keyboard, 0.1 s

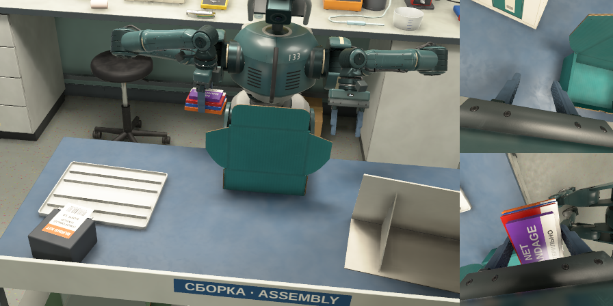R -48 852 1491, 0 100 1, 20 -1 98, 84. L 362 854 1338, -4 88 -48, -100 0 9, 58. Base. Camera 1013, 2 57 82, 100 -3 0

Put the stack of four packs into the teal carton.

R> d12 f3 s11 x2
